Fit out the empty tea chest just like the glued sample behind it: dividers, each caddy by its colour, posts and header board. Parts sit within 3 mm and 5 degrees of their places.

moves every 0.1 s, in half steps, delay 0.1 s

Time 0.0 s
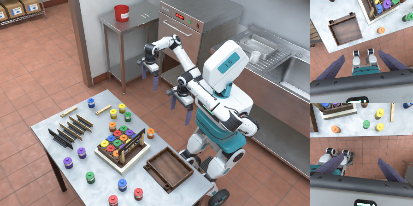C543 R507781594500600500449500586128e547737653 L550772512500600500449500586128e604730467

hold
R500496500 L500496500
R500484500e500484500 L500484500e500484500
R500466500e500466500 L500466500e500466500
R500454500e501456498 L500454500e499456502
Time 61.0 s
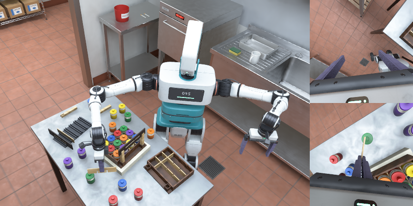C543 R447823454502599483487517598003e432759541 L648790463500600500401500510128e688744523

R627498501494474498500
R626498513495476497500
R626500525495478497500
R623500532495478497500e512496479
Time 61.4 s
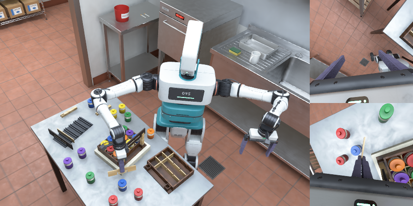C543 R474822455506598479470522593003e434760536 L648790463500600500401500510128e688744523

R622498537497478498500
R621498538498478496500
R621500538498480496500
R621500538496480495500
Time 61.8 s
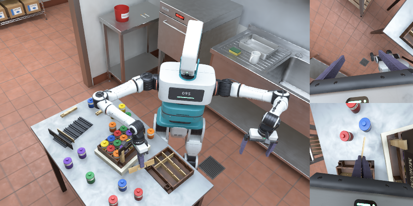C543 R501822463511597477456525586003e437760530 L648790463500600500401500510128e688744523

R621498538495480497500e538496451
R618498539495480497500
R606500536498480496500
R591508530498484496500
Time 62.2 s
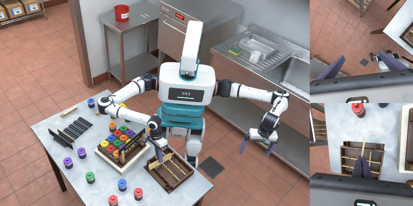C543 R527822472517596476444529577003e446760520 L648790463500600500401500510128e688744523

R563526521499490497500
R537544513499494497500
R517546504
R504536501
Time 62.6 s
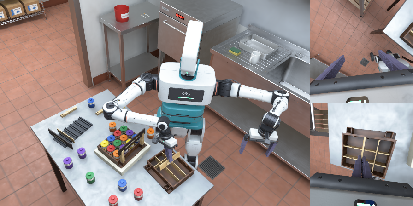C543 R539829475520595477439531573003e454763513 L648790463500600500401500510128e688744523

R498520499
hold
R500500500
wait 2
R500504500500498500500
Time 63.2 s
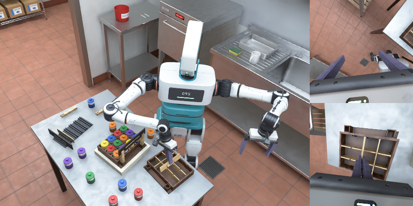C543 R540832475520595476439531573003e454766513 L648790463500600500401500510128e688744523

R501508498
R501512498
R502510501
R501508503
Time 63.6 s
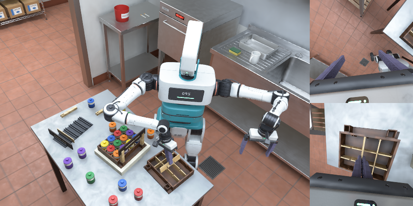C543 R540834475520595477438531573003e454767513 L648790463500600500401500510128e688744523

R499506502
hold
R496504502502500501500
R496504502503500502500
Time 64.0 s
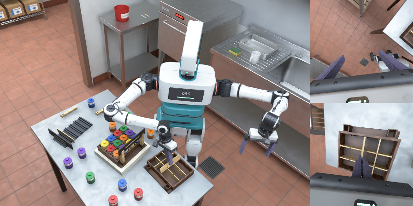C543 R540835475520595476438531572003e454767513 L648790463500600500401500510128e688744523

R498506503508500506500
R500508500519500515500
R501512498528500523500
R503512495529500525500
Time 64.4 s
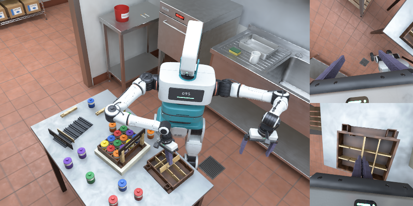C543 R539836476515597483437523574003e458767510 L648790463500600500401500510128e688744523

R503514495523500520500
R502512497511500512500
R501510498502500504500
R500506500
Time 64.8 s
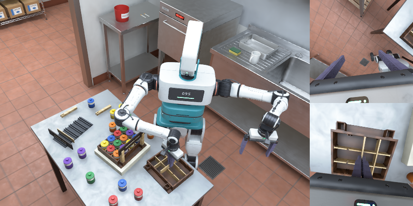C543 R540839475500600500435500576003e470765502 L648790463500600500401500510128e688744523

hold
hold
hold
R500510500
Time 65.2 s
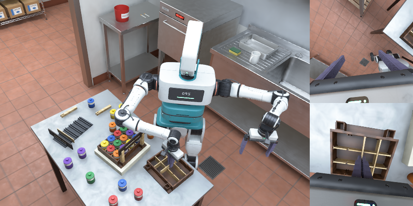C543 R540839475500600500435500576003e470766502 L648790463500600500401500510128e688744523

R500520500
R501520498
R501514498500500500517
hold
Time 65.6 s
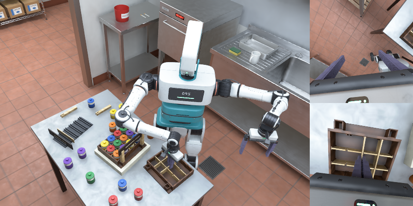C543 R540843475500600500435500576003e471767502 L648790463500600500401500510128e688744523

hold
R500502500
hold
hold
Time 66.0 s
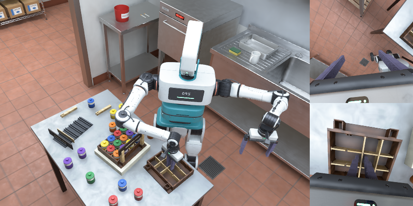C543 R540843475500600500435500576020e471768502 L648790463500600500401500510128e688744523

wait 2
R500484500
R500466500500500500506
R500448500
R498440499
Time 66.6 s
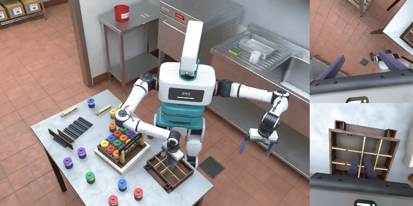C543 R540840475500600500435500576020e470766502 L648790463500600500401500510128e688744523

R486450493500502500500
R468468486502506501500
R444484476502510501500
R423496467500512500500
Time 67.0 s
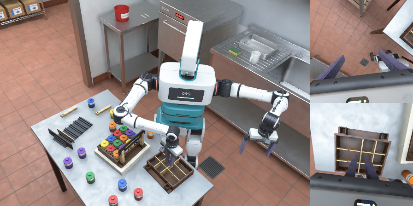C543 R537829473500600500437500577026e468761503 L648790463500600500401500510128e688744523

R404500459500516500500
R392500453500518500500e449490533
R388500451500520500500e452494535
R388500451500520500500e459498532
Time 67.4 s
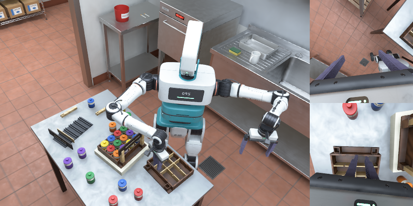C543 R517829465500600500446500584026e457760510 L648790463500600500401500510128e688744523

R387502453500520500500
R385500452499520502500
R387500453499520502500
R386500454499520502500
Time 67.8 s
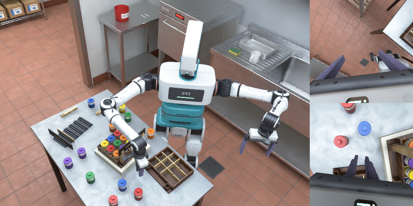C543 R492829454501600500460500591026e449760516 L648790463500600500401500510128e688744523

R384500460499520502500
R383500467499522502500
R380500477499524502500
R380500489499524502500
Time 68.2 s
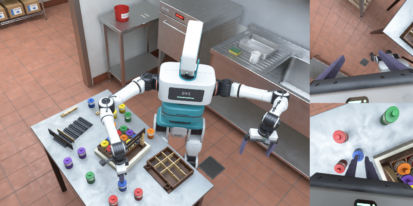C543 R467829446501600500474500597026e447760518 L648790463500600500401500510128e688744523

R378500502499524502500
R379500515499526502500
R384500533499526502500
R388500548499526502500
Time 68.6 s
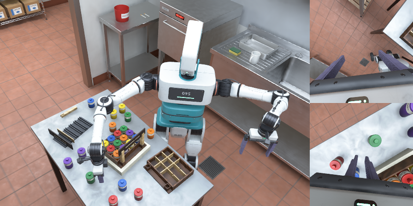C543 R440829446501600500493500600026e445760521 L648790463500600500401500510128e688744523

R394500561499526502500
R403500572501524503500
R412500583502522501500
R420500590500522500500
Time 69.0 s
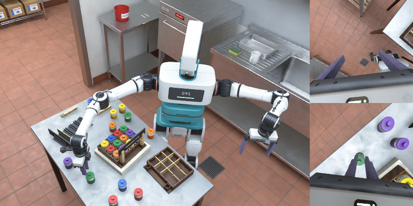C543 R417829459500600500512500599026e437760532 L648790463500600500401500510128e688744523

R427500598500522500500
R433500602500522500500
R438500606500520500500
R440500607500520500500
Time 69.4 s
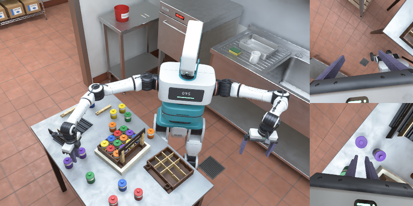C543 R401829480500600500528500596026e428760550 L648790463500600500401500510128e688744523

R440500607501520498500
R440500607501518498500
R440500607503518499500
R441500605502520501500
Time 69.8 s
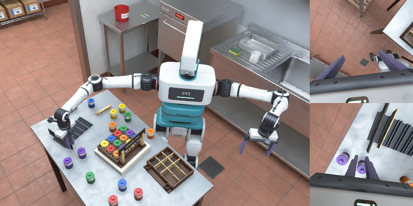C543 R388829503500600499542500591026e425760569 L648790463500600500401500510128e688744523

R444500600500520500500
R450502592500516500500
R459514571500512500500
R471528550502510501500e502504518
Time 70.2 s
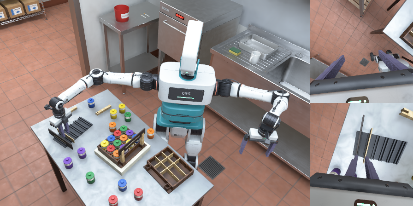C543 R376829525500600500554500584026e425758582 L648790463500600500401500510128e688744523

R484534528e500506507
R493532510e498504499
R499518502500500500500e498500496
Re498500499
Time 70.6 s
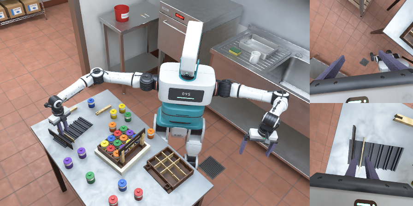C543 R372835532500600500558500581026e425759584 L648790463500600500401500510128e688744523

hold
hold
R502510501
R502520501
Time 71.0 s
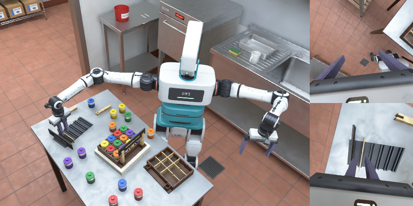C543 R372836532500600500558500581026e425759584 L648790463500600500401500510128e688744523

R502524501500502500500
R500526500
R500524500
R500520500500500500474
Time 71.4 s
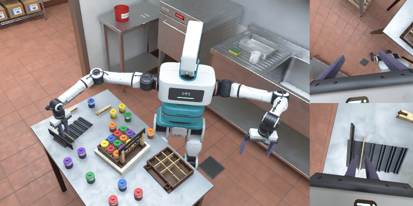C543 R372842533500600500559500581026e425759583 L648790463500600500401500510128e688744523

hold
R500504500
hold
R500500500
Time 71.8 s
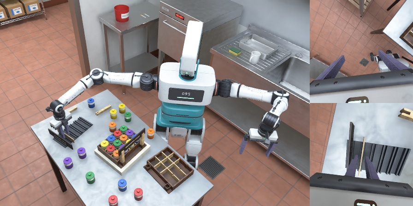C543 R372844532500600500559500581018e425759583 L648790463500600500401500510128e688744523

hold
hold
hold
R500484500
R500466500
